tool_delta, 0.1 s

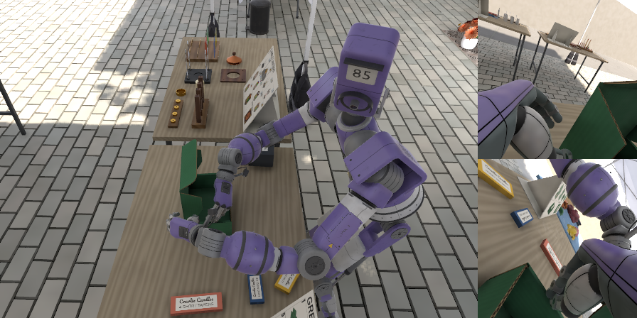R -70 1012 806, -43 85 -30, 19 -24 -95, 0, tips 12 40 123, 22 46 124, 4 52 125, -13 50 121. L -164 956 767, 2 57 82, 100 0 -3, 40, tips 14 -20 124, 21 -76 125, 4 -75 125, -12 -76 121. Base. Camera 1108, 1 67 74, 100 -1 0

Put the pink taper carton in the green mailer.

R510492518503502499500t501503499i502506501m500500500r500500500 L499498500500500500502t501502500i500500500m500499500r500500500 B500500500
